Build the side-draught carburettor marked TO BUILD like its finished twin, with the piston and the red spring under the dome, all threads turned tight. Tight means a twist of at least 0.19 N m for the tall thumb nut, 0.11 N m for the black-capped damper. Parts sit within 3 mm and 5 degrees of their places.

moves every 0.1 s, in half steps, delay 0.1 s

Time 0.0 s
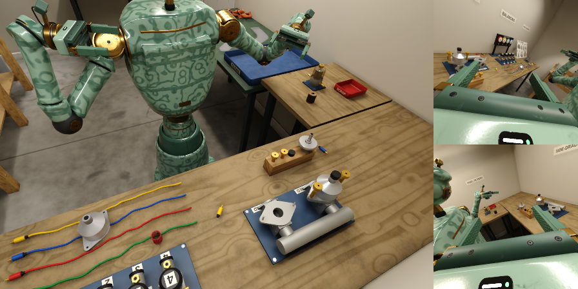C547 R426570409600507506505508400110e368638400 L560591447458508410410483540110e564641540

hold
B501501501
B505502505
L500500500 B509505509
B514507514
B518509518
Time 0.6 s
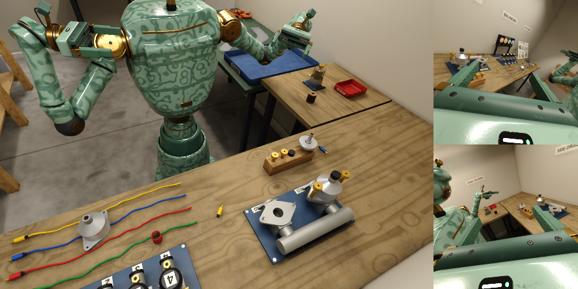C547 R431570407599507508508508401110e374638395 L565591448460508409409483538110e566641541

B522511522
B525514524
B528515527
B530516530
B531517531
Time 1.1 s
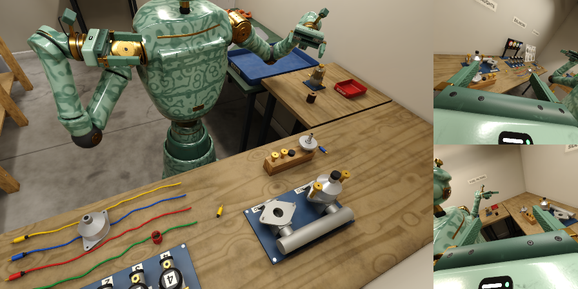C547 R453570397598507518517508402110e397638380 L582591450469508405406483529110e574641543

B532517532
B532517532
B531516531
B529516529
B528515527
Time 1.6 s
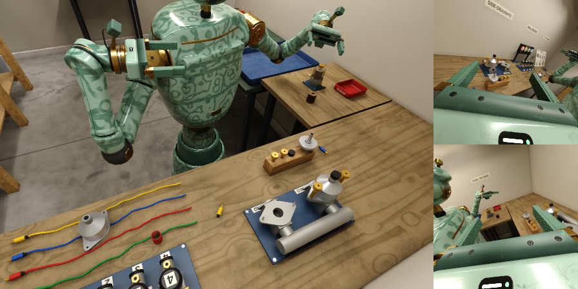C547 R481570387595507529529508404110e427638365 L603591456480508402403483518110e584641547

B525513525
B522511522
B518509517
R496498502 B514507513
B509505509
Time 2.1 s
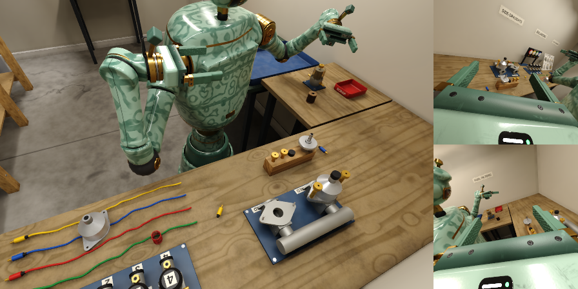C547 R499570383593507536536508407110e447638356 L616591460488508401402483511110e590641550

B504502505
hold
hold
hold
hold
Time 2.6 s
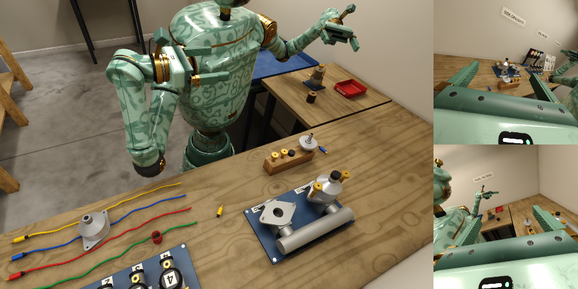C547 R500570383593507537536508407110e449638356 L616591461489508401402483510110e591641551

hold
hold
hold
hold
R506498500500498500500
R512496500500496500500
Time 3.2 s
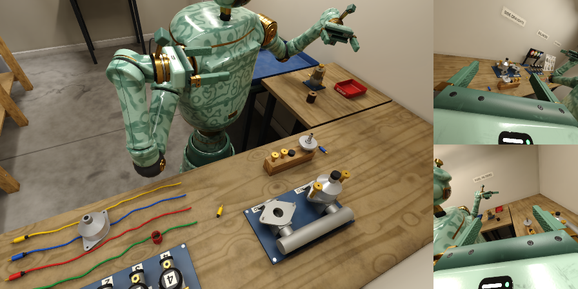C547 R501570383593507537536508407110e449638355 L616591461489508401402483510110e591641551

R520492500500494502500
R530490500500490502500
R538490501500488504500e524484486
R546492503498488504500e530480484
R556492503498488506500e530476484
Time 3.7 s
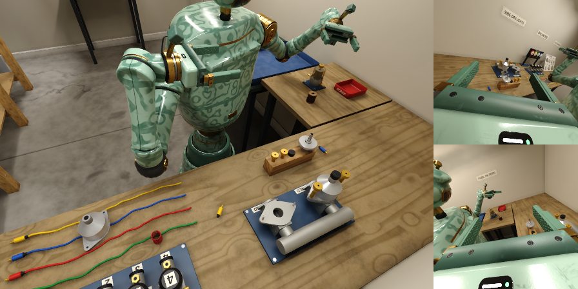C547 R509568383589509545544508411110e454634352 L616591461489508401402483510110e591641551

R564494507498488508500
R572500509496486510500
R580506513496486512500
R588514515494488514500e532464484
R590522519492492514500e528462484
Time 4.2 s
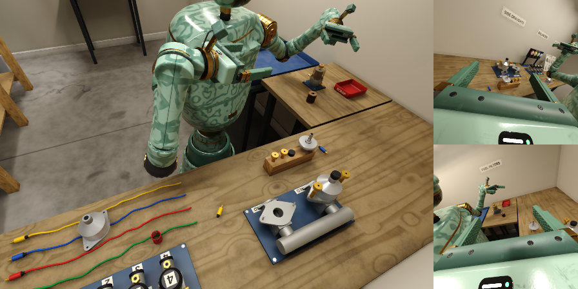C547 R528568386581520555554510417110e463625348 L616591461489508401402483510110e591641551

R590532519490494516500e528460486
R590544519488494518500e528460488
R588554517486496518500e526458490
R584562513484498518500e524460490
R576570507482500518500e522460492
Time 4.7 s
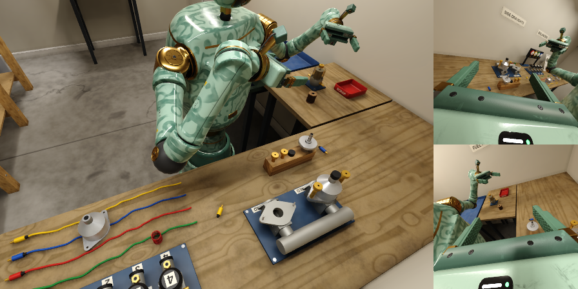C547 R553580391572539557558510419110e471614344 L617591461489508401402483510110e591641551

R568574501482502518500e518462494
R558576495482504518500e514462496
R548574491480504516500e512464496
R538572485480504514500e508468496
R530566482484504514500e508474498
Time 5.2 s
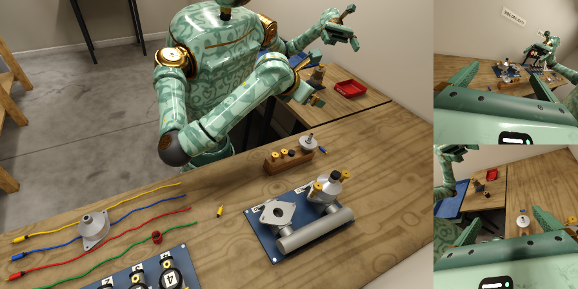C547 R569600391565559547556505417110e475605343 L616591461489508401402483510110e591641551

R524556482486504512500e506478498
R516544484486504508500e508480500
R510534486490504506500e500486498
R506522490494502504500e502490500
R502510494
